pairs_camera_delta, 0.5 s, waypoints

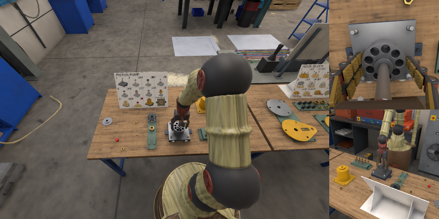R 105 123 926, 0 61 79, 100 -1 2, 85. Base. Camera 1734, 0 -61 -79

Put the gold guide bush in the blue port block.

position x=+0 y=-13 z=-18 rotation rx=-0.2 ry=+0.0 rz=+0.0 grip=+9 | base forward=+0 left=+0 turn_left=+0.0
